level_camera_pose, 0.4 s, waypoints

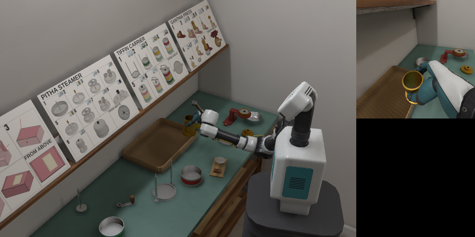R 64 1257 1792, -63 73 27, 39 0 92, 51, tips 15 14 124, 24 80 125, 7 80 125, -10 43 56, -22 42 51. Base. Camera 1457, 0 57 82, 100 0 0
R516814698437573527539500592051t500500500i500500500m500500500r500500500l500500500 B500500500

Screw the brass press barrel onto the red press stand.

R515813697437573527539499592036t504536490i498481497m500482495 B494485479
